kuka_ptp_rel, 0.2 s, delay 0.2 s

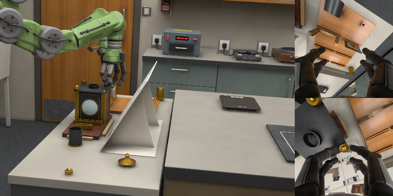R joints -46 50 7 51 128 138 112, 493 230 166, 0 0 -100, 48 88 0, 31, tips 18 -23 146, 18 24 147, -18 23 146, -18 -23 146. L joints 39 -12 64 70 60 -144 -48, 439 468 172, 18 8 -98, -38 92 0, 93, tips 18 54 147, 18 -54 146, -18 -54 147, -18 54 147. Torso joints 763. Base. Camera 768 -1437 543, -7 97 -25, 99 9 6

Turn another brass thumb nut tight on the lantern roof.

R: PTP_REL {A1 -0.41, A2 1.37, A3 0.79, A4 -3.34, A5 1.41, A6 -2.07, A7 -17.95}
R: GRIP(31.0)
L: GRIP(93.0)
